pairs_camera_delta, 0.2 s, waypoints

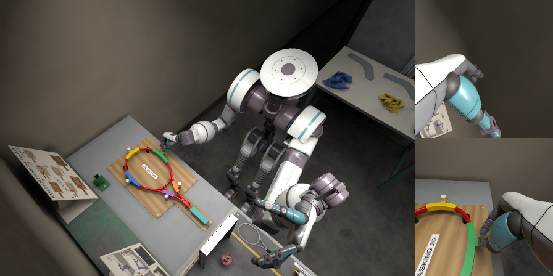R -291 68 1758, -43 68 60, -51 -73 46, 0, tips 21 46 152, 25 66 154, 9 55 92. L 136 240 680, -98 -9 -19, 4 -96 28, 119, tips 21 14 152, 30 -130 154, 6 -130 154. Base. Camera 1596, 5 -56 -83

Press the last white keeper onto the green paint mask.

R: position x=+0 y=+2 z=+2 rotation rx=+0.2 ry=+0.0 rz=+0.0 grip=+1 thumb thumb_x=+0 thumb_y=-1 thumb_z=+1 index index_x=+0 index_y=+4 index_z=+1 middle middle_x=+0 middle_y=+0 middle_z=+1 | L: position x=+0 y=+0 z=-1 rotation rx=+0.1 ry=+0.3 rz=-0.2 thumb thumb_x=+0 thumb_y=+0 thumb_z=+0 index index_x=+0 index_y=+0 index_z=+0 middle middle_x=+0 middle_y=+0 middle_z=+0 | base forward=-1 left=+0 turn_left=+0.0
